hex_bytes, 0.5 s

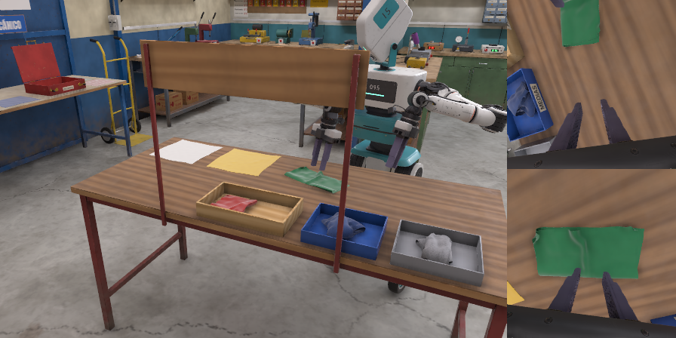R 272 642 1558, -18 98 -8, 55 3 -84, 43. L 531 582 1419, -30 94 -16, 62 32 71, 37. Base. Camera 1523, 0 39 92, 100 0 0

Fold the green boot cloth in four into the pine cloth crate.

801805800800800800AA17F58087FD800800800B64800801A21
